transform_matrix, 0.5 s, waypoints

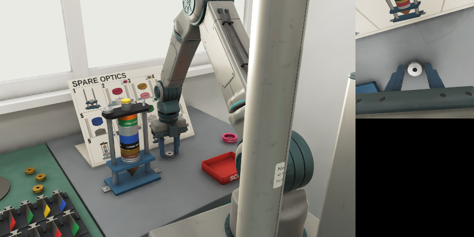R 550 -3 20, 0 0 -100, -2 -100 0, 42. Camera -319 378 541, 83 -40 -39, -44 -90 -1
matrix: 1.000 -0.016 0.002 0.550 -0.016 -1.000 0.004 -0.003 0.002 -0.004 -1.000 0.020; gripper: 0.042

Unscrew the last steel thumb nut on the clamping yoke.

matrix: 0.889 -0.458 0.000 0.546 -0.458 -0.889 0.004 0.009 -0.002 -0.003 -1.000 0.151
